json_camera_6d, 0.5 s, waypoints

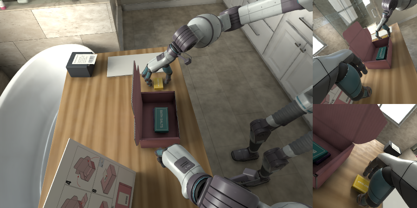R 9 -112 949, 2 60 80, -100 7 -3, 62, tips 21 17 153, 30 99 155, 6 99 154. L 56 196 574, -7 49 87, 61 71 -36, 42, tips 21 -27 153, 30 -89 154, 6 -89 155. Base. Camera 723, -2 -59 -81
{"right": {"position": [0.009, -0.112, 0.949], "rotation": [0.072, 0.798, -0.598, -0.997, 0.069, -0.028], "gripper": 0.062, "thumb": [0.021, 0.017, 0.153], "index": [0.030, 0.099, 0.155], "middle": [0.006, 0.099, 0.154]}, "left": {"position": [0.056, 0.196, 0.574], "rotation": [0.793, -0.500, 0.347, 0.605, 0.711, -0.358], "gripper": 0.042, "thumb": [0.021, -0.027, 0.153], "index": [0.030, -0.089, 0.154], "middle": [0.006, -0.089, 0.155]}, "base": [0.000, 0.000, 0.000]}

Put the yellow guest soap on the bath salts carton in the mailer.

{"right": {"position": [0.009, -0.107, 0.955], "rotation": [0.072, 0.798, -0.598, -0.997, 0.068, -0.029], "gripper": 0.058, "thumb": [0.021, 0.022, 0.153], "index": [0.030, 0.094, 0.155], "middle": [0.006, 0.096, 0.154]}, "left": {"position": [0.056, 0.196, 0.574], "rotation": [0.793, -0.500, 0.347, 0.605, 0.711, -0.358], "gripper": 0.042, "thumb": [0.021, -0.027, 0.153], "index": [0.030, -0.089, 0.154], "middle": [0.006, -0.089, 0.155]}, "base": [0.000, 0.000, 0.000]}
